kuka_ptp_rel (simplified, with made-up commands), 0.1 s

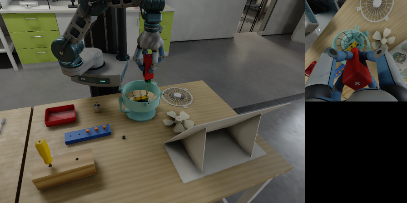R joints 13 -101 29 61 69 90 -7, 307 356 265, -1 0 -100, 90 44 -1, 35, tips 0 -25 156, 25 0 157, 0 29 157, -29 0 157. Torso joints 566. Base. Camera 1036 395 654, -78 -1 -62, -7 99 8

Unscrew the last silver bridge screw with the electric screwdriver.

PTP_REL {A1 1.20, A2 -1.14, A3 1.11, A4 -1.10, A5 0.39, A6 0.01, A7 -0.45}
GRIP(20.5)
